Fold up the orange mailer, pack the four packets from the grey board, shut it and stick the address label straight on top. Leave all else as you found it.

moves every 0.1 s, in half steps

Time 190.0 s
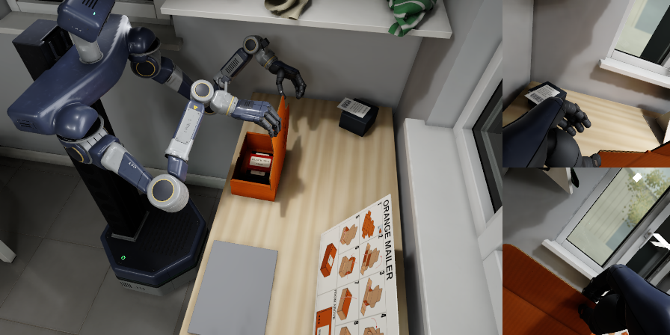C550 R511695454557581487579441483000t516545622i521557625m504557625r487559622l472558609e440700397 L532713517511559420401500487041t515481624i521425625m504425625r487424621l472422609e451744548

R466530506494502464500
R470538504494502466500t502518492i499485494m500493497e478540480
R478546504492500468500e478536482
R484552502492500468500t503518491i499486494m500493497r501496499e478538486
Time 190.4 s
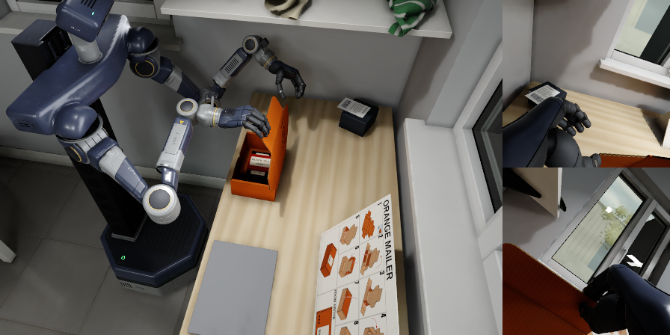C550 R505699456578560482559420488000t516546621i521558625m504558625r487559622l471558609e435707393 L531713517511559420401501487041t515481624i521425625m504425625r487424621l472422609e451744548

R490556500494502470500e480540492
R494550500494500468500e480538494
R494544500494500466500e484532498
R494542498494500466500
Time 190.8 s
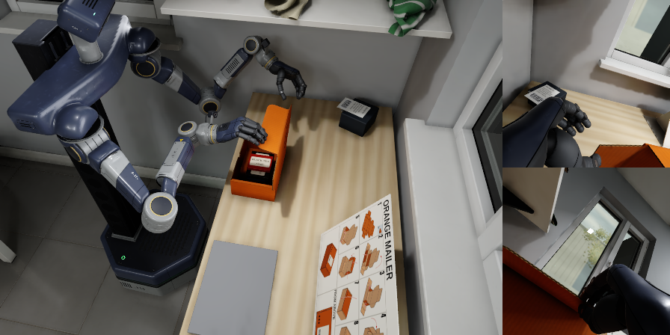C550 R504707456591537480536407492000t516545622i521557625m504558625r488558621l473557609e431715391 L532714516511559420401500487041t515481624i521425625m504425625r487424621l472422609e451744547

R500542498492500466500
R504542498492500466500
R508542496494500466500t502521490r500498500e502518514
R510540496494500470500
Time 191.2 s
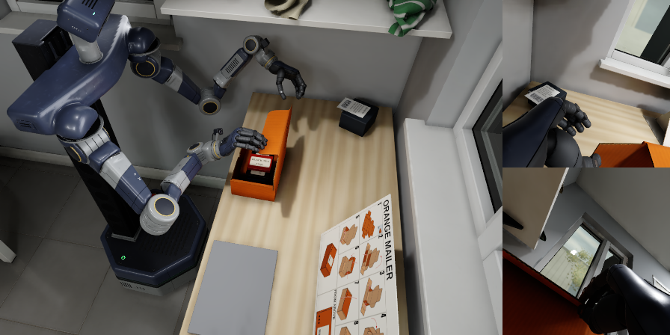C550 R505714456597509478509400498000t516543623i521557625m504558625r488557621l473557609e430720393 L532713517511559420401500487041t515481624i521425625m504425625r487424621l472422609e451744548

R506526498496500482500
hold
R500508498t503523488i499487495m501493497
hold
R500506498t502517492i500490497m500495498
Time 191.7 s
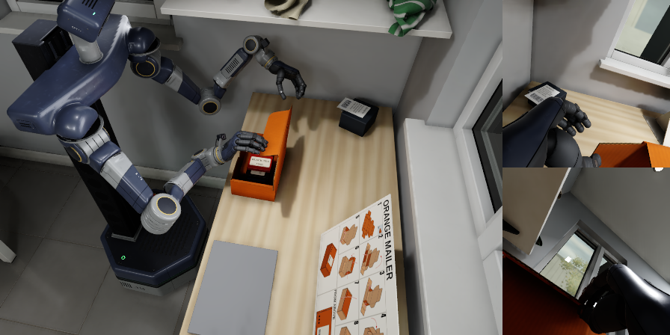C550 R505715456598503478503400499000t516543623i520557625m504559625r488557622l473557609e431721395 L532713517511559420401500487041t515481624i521425625m504425625r487424621l472422609e451744548

R498500498502500508500t500506498i500496499m500498500r500499500 L500500498
R494492500502500512500t500499500i500501500m500501500r500501500l500501500 L500500496
R492488500502500514500t500498500i500502500m500502500r500502500l500503500
R492486500504500514500t500500499i500499500m499500500r500500499l500501500 L498498498
